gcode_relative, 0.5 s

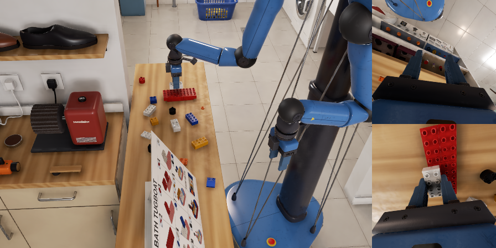R 387 -459 65, 0 0 -100, 20 98 0, 31. L 235 216 157, 0 0 -100, 0 100 0, 49. Base. Camera 791 863 1034, -24 -71 -67, -94 33 0

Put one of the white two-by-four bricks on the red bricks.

T1 G91 G1 X3.2 Y4.5 Z-8.0 A0.0 B-0.1 C-0.3 S0.0
